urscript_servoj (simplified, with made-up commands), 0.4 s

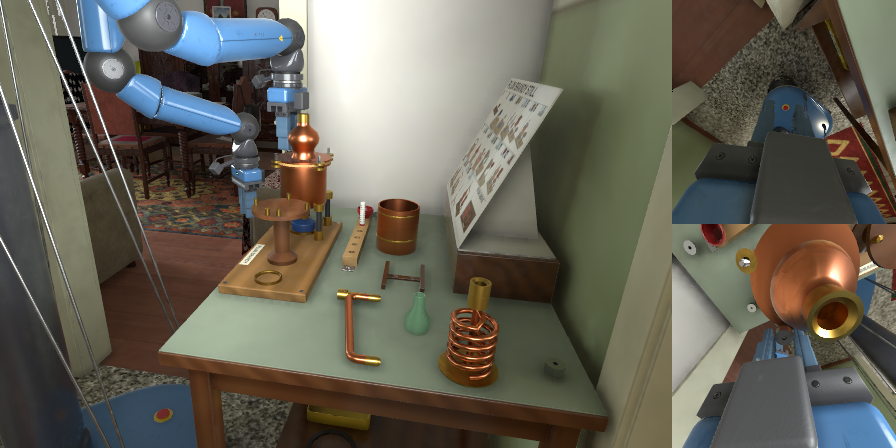R joints -51 34 60 0 -94 80, 426 215 990, 0 0 -100, -48 -88 0, 28. L joints 29 -10 81 0 -71 0, 308 344 780, 0 0 -100, 50 -87 0, 27. Torso joints 844. Base. Camera 473 -802 1176, 6 93 -35, 100 -6 2
right: servoj([-0.8958, 0.5919, 1.0506, -0.0032, -1.6446, 1.3958])
right: rq_move(180)
left: servoj([0.5111, -0.1744, 1.4080, -0.0013, -1.2336, 0.0081])
left: rq_move(181)
set_torso([0.844])
set_base([0.000, 0.000, 0.0000])

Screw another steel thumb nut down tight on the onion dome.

right: servoj([-0.8954, 0.5976, 1.0553, -0.0028, -1.6547, 1.3916])
right: rq_move(150)
left: servoj([0.5113, -0.1740, 1.4070, -0.0012, -1.2330, 0.0078])
set_base([0.000, 0.000, -0.0003])
